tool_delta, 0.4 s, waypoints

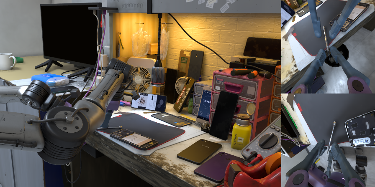R -117 346 938, -27 88 39, 9 42 -90, 20. L -170 375 937, 77 61 16, 20 0 -98, 14. Camera 386, 0 26 97, 100 -2 0

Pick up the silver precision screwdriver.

R500500500 L500500500500500500486
